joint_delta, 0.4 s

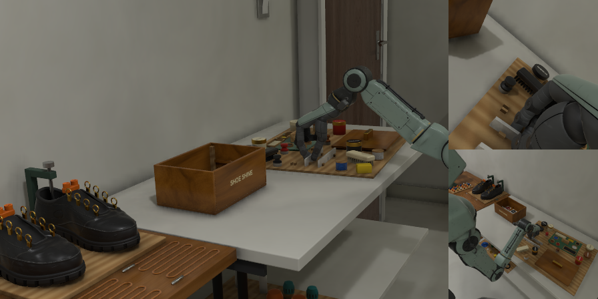R joints 3 12 118 1 -90 -1, 623 -4 32, 5 0 -100, 100 -2 5, 0, tips 20 48 149, 32 66 151, 8 66 149, -13 48 75. Torso joints 519. Base. Camera 85 1625 481, 44 -87 -24, -90 -44 -5

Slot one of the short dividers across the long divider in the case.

R491537522507442494501t503528488i496485494m499489495r500501496
